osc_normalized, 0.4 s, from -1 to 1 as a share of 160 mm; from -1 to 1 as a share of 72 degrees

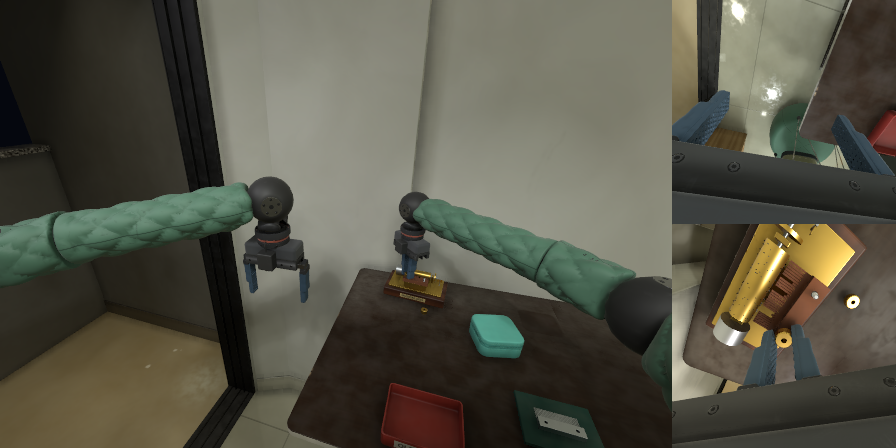R 964 39 832, 0 0 -100, -77 -64 0, 17. L 643 303 935, 0 0 -100, 0 -100 0, 110. Camera 153 30 1330, 88 26 -40, 28 -96 0

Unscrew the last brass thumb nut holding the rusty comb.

[0.001, -0.003, 0.000, 0.001, 0.001, 0.666, 1.00, 0.001, -0.004, 0.000, 0.000, 0.000, 0.000, -1.00]
